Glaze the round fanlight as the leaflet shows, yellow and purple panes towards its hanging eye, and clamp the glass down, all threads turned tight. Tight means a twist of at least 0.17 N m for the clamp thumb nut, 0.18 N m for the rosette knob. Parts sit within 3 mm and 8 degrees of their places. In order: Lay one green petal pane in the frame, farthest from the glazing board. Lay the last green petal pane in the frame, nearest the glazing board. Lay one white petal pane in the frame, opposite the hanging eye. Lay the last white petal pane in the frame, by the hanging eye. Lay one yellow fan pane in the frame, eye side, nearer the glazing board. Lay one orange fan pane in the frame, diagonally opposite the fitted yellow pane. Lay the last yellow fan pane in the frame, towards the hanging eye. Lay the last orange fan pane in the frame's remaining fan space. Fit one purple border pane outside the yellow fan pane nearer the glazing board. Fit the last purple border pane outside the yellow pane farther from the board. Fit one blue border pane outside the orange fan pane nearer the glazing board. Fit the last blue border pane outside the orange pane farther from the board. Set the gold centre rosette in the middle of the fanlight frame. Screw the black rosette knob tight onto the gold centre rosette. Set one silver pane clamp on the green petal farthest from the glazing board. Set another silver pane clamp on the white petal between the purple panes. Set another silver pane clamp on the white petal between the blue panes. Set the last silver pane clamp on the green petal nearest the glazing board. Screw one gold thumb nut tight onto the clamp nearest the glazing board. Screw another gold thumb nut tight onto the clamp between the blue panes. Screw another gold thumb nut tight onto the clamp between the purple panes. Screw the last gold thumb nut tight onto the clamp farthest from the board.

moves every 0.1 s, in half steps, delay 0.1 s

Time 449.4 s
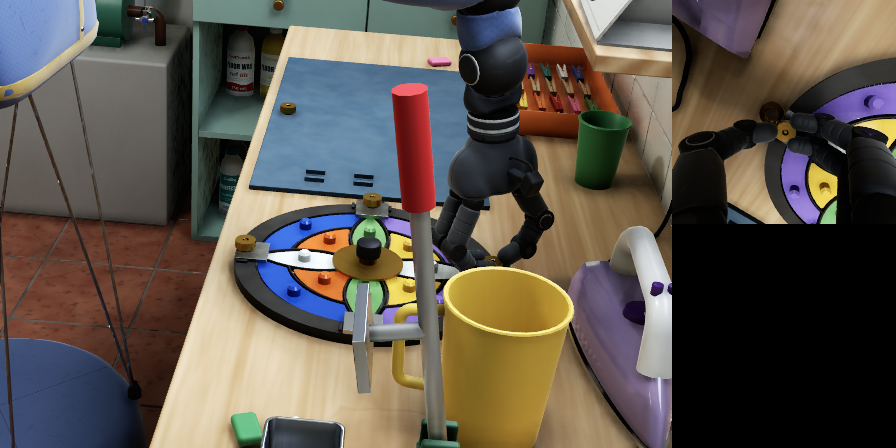C527 R563664546514599499406513469012t500481659i515516659m485515659e453551510

R496500502515602500500e500526496
R496500502515602500500
R496500502513602501500
R496500502514602498500
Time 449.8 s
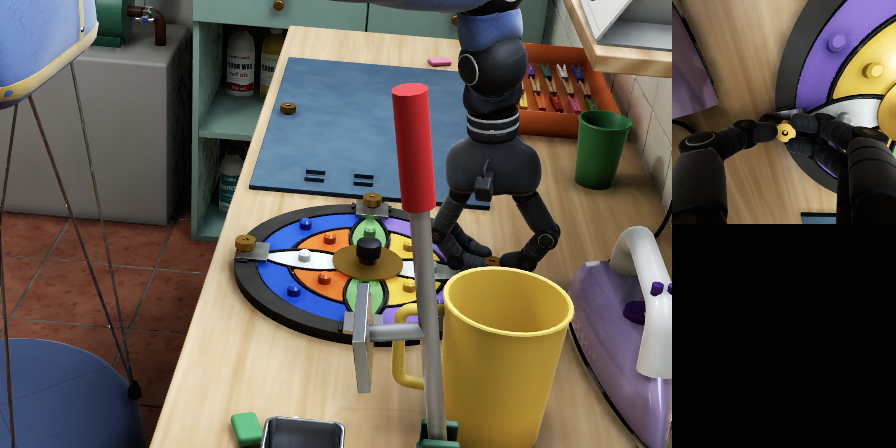C527 R563664546514599499410513542012t500481659i515516658m485515659e452556509

R496500502514602498500
R496498502514602498500e498524495
R495498502513602501500t500509495i500497500m500494496
R497498503513598501500
